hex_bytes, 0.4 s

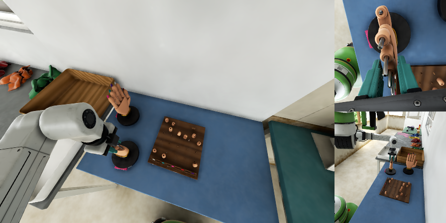R -208 449 111, 1 100 0, 15 0 99, 28. Base. Head 10 59. Camera 1439, 0 86 52, 100 0 0

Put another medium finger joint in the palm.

7DE80F550800800800B4E800800800800800
